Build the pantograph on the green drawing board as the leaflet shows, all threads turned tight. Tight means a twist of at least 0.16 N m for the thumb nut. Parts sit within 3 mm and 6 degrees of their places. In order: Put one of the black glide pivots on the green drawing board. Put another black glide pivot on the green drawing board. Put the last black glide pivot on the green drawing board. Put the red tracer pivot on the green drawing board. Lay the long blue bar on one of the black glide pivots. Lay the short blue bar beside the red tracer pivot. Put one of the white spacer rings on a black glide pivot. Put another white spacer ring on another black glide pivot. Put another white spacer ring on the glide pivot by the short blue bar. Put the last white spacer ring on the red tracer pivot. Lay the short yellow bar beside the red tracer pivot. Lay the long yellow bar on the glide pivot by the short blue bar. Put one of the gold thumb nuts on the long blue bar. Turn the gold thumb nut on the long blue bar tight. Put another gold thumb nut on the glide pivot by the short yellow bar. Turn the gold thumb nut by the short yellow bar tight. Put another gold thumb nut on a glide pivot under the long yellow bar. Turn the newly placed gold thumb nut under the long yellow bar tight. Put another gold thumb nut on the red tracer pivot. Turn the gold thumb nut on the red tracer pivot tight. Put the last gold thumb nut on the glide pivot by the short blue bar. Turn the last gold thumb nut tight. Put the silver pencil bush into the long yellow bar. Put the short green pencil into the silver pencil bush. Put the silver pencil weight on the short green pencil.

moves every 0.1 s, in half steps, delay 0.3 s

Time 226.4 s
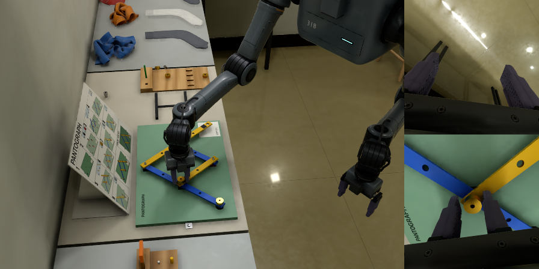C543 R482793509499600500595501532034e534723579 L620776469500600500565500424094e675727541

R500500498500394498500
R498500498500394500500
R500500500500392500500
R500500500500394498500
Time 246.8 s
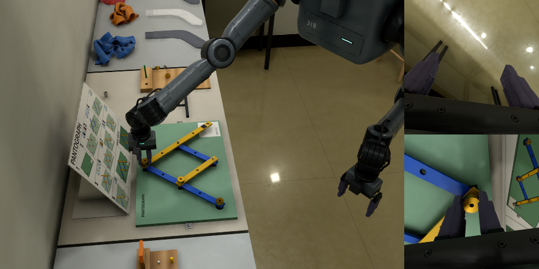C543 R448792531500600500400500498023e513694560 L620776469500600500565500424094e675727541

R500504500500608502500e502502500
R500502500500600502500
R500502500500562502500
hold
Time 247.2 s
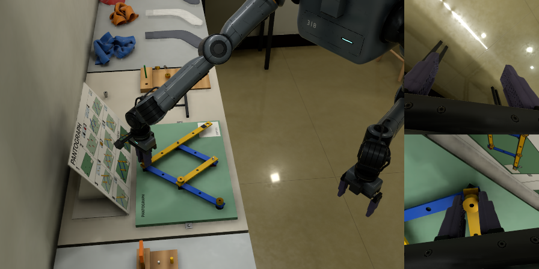C543 R448792531501600500432500573023e510691561 L621776469500600500565500424094e675726541

hold
hold
R500504500500500500511
hold
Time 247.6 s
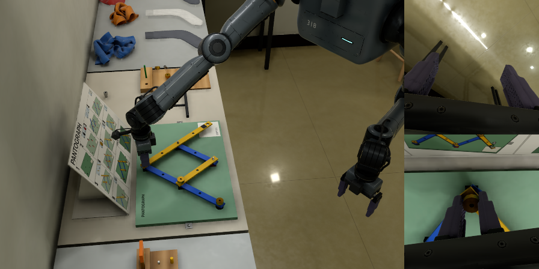C543 R448792531500600500474500597023e511692560 L620776469500600500565500424094e675726541

hold
hold
R500498498498474500500
R500498498498432500500e517518494
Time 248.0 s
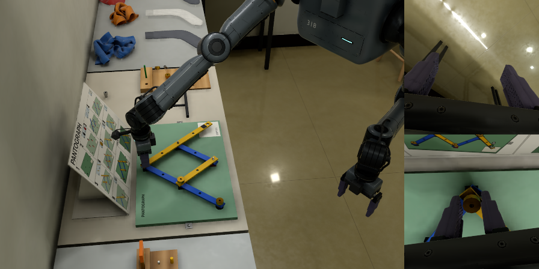C543 R448793531500600500474500597034e510691561 L620776469500600500565500424094e675726541

R500500500500406500500
R500502500500398500500
R498500500500398500500
R500500500500396500500
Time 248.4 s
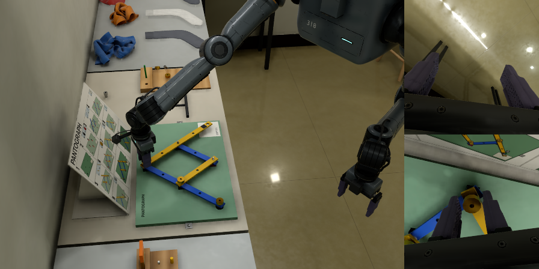C543 R448793531500600500443500582034e512693560 L620776469500600500565500424094e675726541

R502500500500396500500
R502500500500398500500e521530506
R500500500500398500500
R500500500500396500500
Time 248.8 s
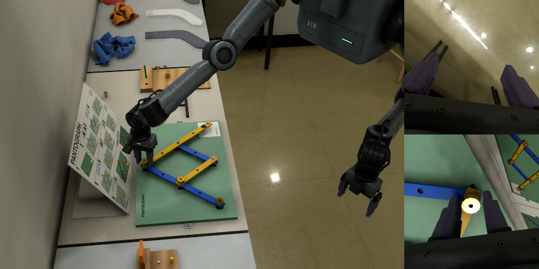C543 R448793531500600500401500516034e515697560 L620776469500600500565500424094e675727541

R500500500500396500500
R500502500500398500500
R500502502500398500500
R498500502500398500500
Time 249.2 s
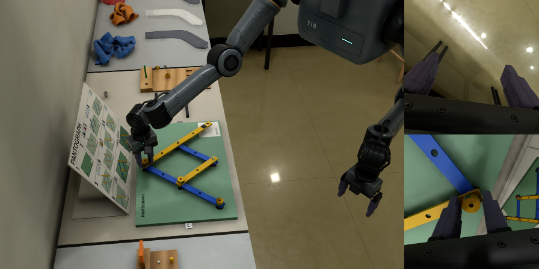C543 R448792531500600500420500440034e519703562 L620776469500600500565500424094e675727541

R498500500500398498500
R500500500500398498500
R500500500498398500500
R502500500498398500500
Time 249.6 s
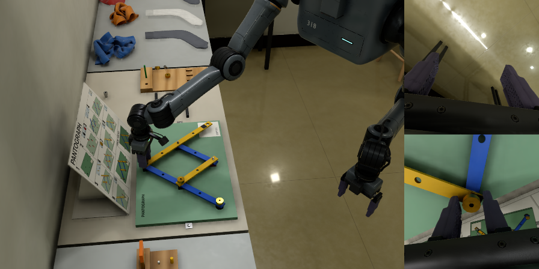C543 R448793531500600501487501401034e522710567 L621776469500600500565500424094e675727541

R500500502500398500500
R498500500500398500500
R498500500500398500500
R500500500500398498500
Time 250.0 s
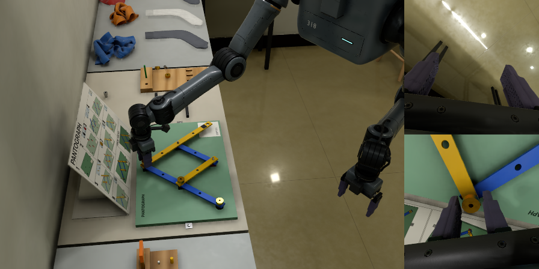C543 R449793531500600501562501422034e524714573 L621776469500600500565500424094e675727541

R500500500498398498500
R498500500498398500500
R500500500500398500500
R500500500500398498500
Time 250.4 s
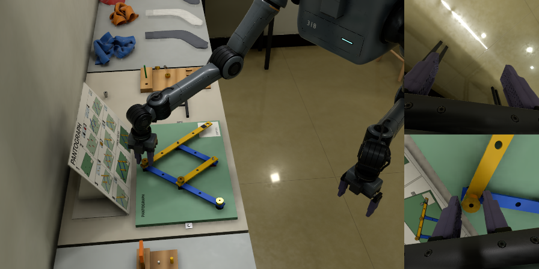C543 R448793531500600501599500490034e522716578 L621776469500600500565500424094e675727541

R500500498498398498500
R500498500498398500500
R500500500500398500500
R500500498500398500500
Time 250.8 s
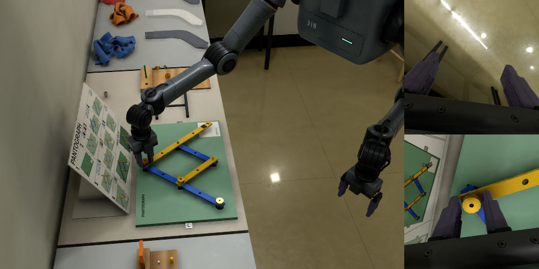C543 R448793531500600500576500564034e517714582 L621776469500600500565500424094e675727541

R498498498500398498500
R500500502500398498500
R500500500500400500500
R500500500500398500500
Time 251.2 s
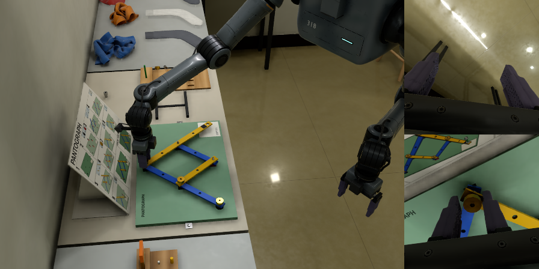C543 R448793531499600500507500600034e511708583 L620776469500600500565500424094e675727541

R500498500500422498500e489482493
R500498500500464498500
hold
hold
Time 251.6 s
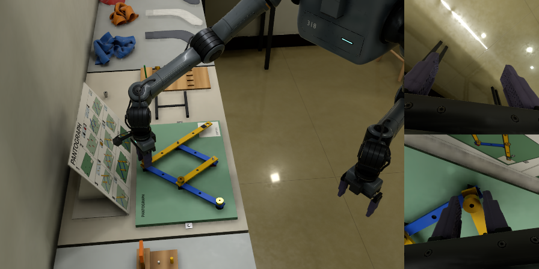C543 R448793531500600500435500576034e505701581 L621776469500600500565500424094e675727541

hold
R500500500500500500466
R500500500
hold
hold
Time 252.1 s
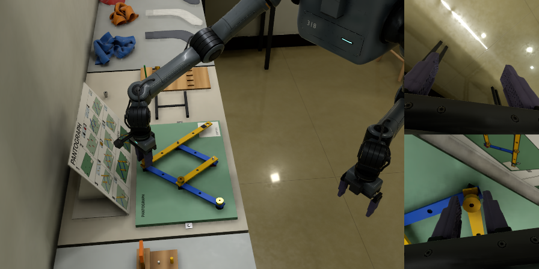C543 R448792531500600500429500570034e505700581 L620776469500600500565500424094e675727541

hold
hold
R500500500500524500500
R500500500500566500500
R500500500500594502500
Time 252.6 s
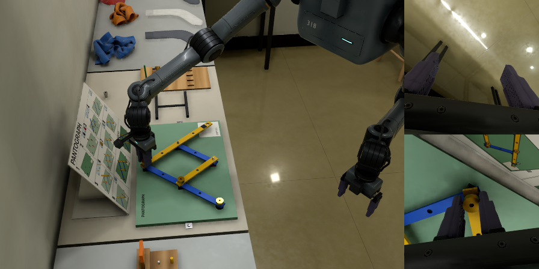C543 R448793531500600500429500570024e505700581 L620776469500600500565500424094e675727541

R500500498500602502500
R500500500500604500500
R498500500498604500500e531532504
R500502500500602500500
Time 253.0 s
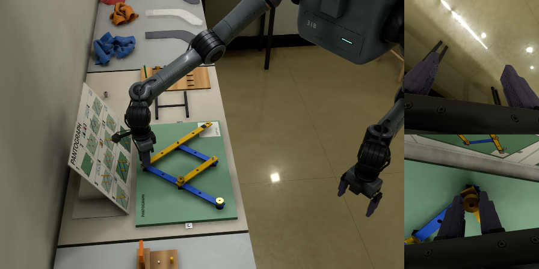C543 R448793531500600500465500594024e507703582 L620776469500600500565500424094e675727541

R500500500500602502500
R500500500500602502500
R500502500500602500500
R498500500500602500500
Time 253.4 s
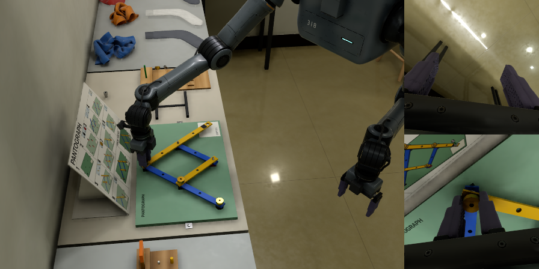C543 R448793531500600500544500590024e512709582 L621776469500600500565500424094e675726541

R500500500500604500500
R500500500500604500500
R500502500500602500500
R500502500502602500500
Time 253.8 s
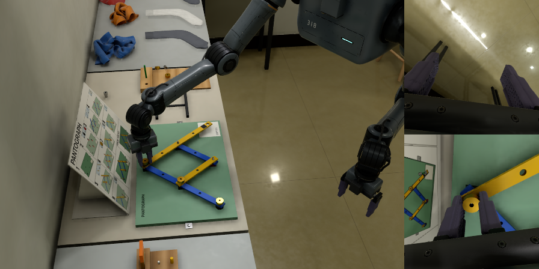C543 R448793531500600500595500532024e519714581 L620776469500600500565500424094e675726541

R500502500502602500500
R500502500500602502500
R500502500500602502500
R500502500500602500500
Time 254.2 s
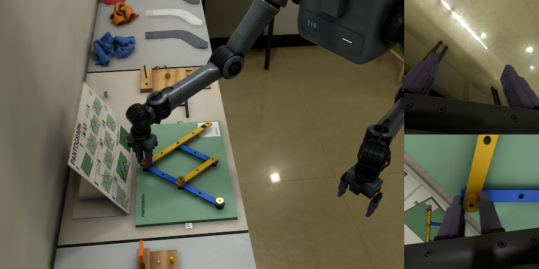C543 R448793531500600500588500453024e522715578 L621776469500600500565500424094e675726541

R500502500500602500500
R500502500500602500500
R500502500500602500500
R500502500500602500500
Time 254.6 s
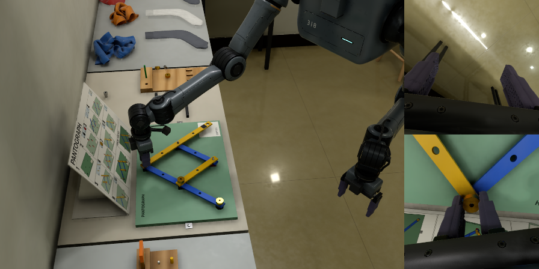C543 R448793531500600500528500404024e524714573 L620776469500600500565500424094e675726541

R500502500500602500500
R500502500500602500500
R500502500500602500500
R500502500500602500500
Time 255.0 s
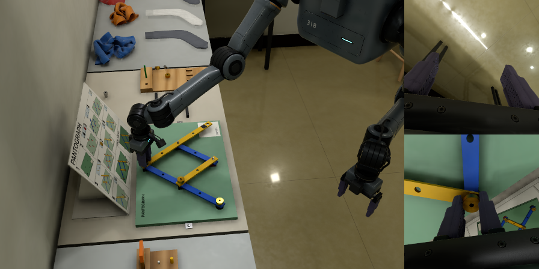C543 R448793531500600500451500413024e522708566 L620776469500600500565500424094e675726541

R500502500500602500500
R500502500500602500500
R500502500500604500500
R500502500500602500500
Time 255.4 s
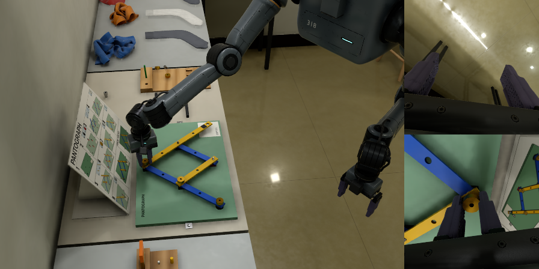C543 R448793531500600500403500475024e518701561 L620776469500600500565500424094e675726541

R500502500500602500500
R500502500500604500500
R500502500500604500500
R500502500500578500500
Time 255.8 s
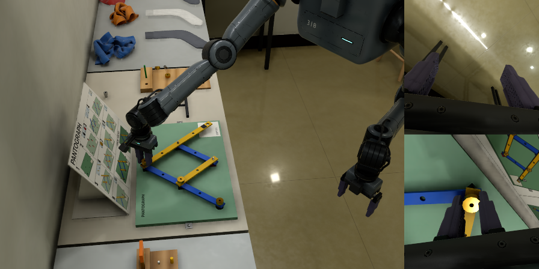C543 R448793531500600500414500552024e514695560 L620776469500600500565500424094e675726541

R500502500500536500500
hold
hold
R500502500500498500510
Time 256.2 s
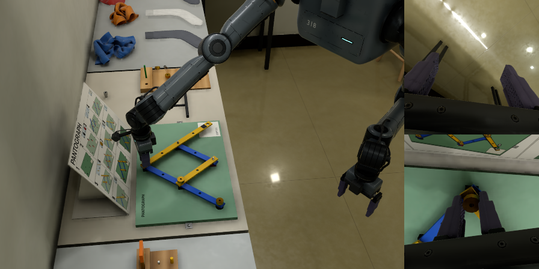C543 R448793531500600500470500595024e510692561 L620776469500600500565500424094e675726541

hold
hold
hold
hold
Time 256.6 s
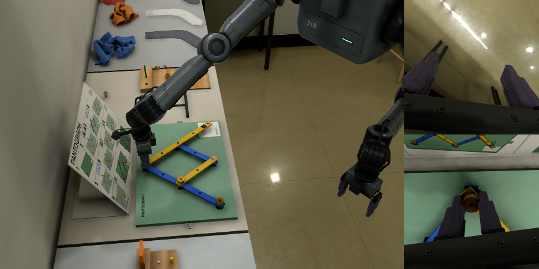C543 R448793531500600500474500597024e510691561 L620776469500600500565500424094e675726541

hold
R498500498500492500500
R498500498500454500500e511512495
R498498500498412500500
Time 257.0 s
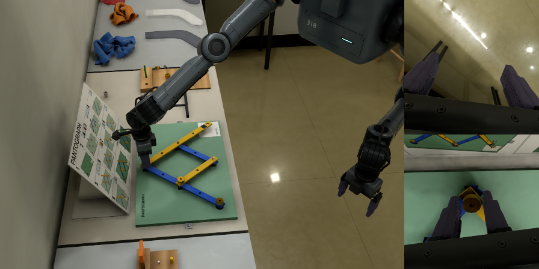C543 R449793531500600500474500597034e510691561 L621776469500600500565500424094e675726541

R502500500498394500500
R500500500500392500500
R500500500500392500500
R500500500500392500500
